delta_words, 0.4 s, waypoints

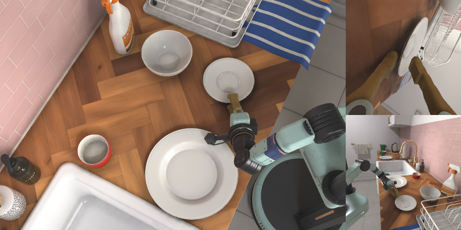R 124 1053 452, -7 45 89, -4 -89 45, 24. Camera 1992, -4 93 37, 100 5 0

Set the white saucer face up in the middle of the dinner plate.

R left 1 away 21 close 24
